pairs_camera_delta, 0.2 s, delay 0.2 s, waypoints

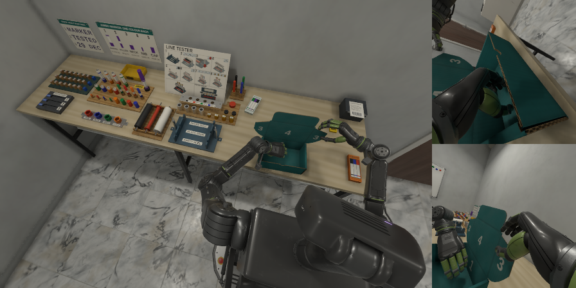R 493 -52 894, -71 -2 70, -33 -87 -36, 37, tips 15 21 124, 21 73 125, 4 73 125, -12 74 122, -27 76 109. L 325 55 1070, 16 11 98, -97 -15 17, 46, tips 12 -16 124, 21 -77 126, 4 -78 126, -12 -78 122, -28 -80 109. Base. Camera 1783, -2 -49 -87

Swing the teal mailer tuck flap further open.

R: position x=+4 y=-10 z=+3 rotation rx=-2.9 ry=-6.8 rz=+5.6 grip=-1 thumb thumb_x=-1 thumb_y=+0 thumb_z=+0 index index_x=+0 index_y=+0 index_z=+0 middle middle_x=+0 middle_y=+0 middle_z=+0 ring ring_x=+0 ring_y=+0 ring_z=+0 little little_x=+0 little_y=+0 little_z=+0 | L: position x=+0 y=+4 z=+9 rotation rx=-0.7 ry=+0.2 rz=+0.0 grip=+1 thumb thumb_x=+6 thumb_y=+0 thumb_z=+0 index index_x=+0 index_y=+0 index_z=+0 middle middle_x=+0 middle_y=+0 middle_z=+0 ring ring_x=+0 ring_y=+0 ring_z=+0 little little_x=+0 little_y=+0 little_z=+0 | base forward=+0 left=+0 turn_left=+0.0
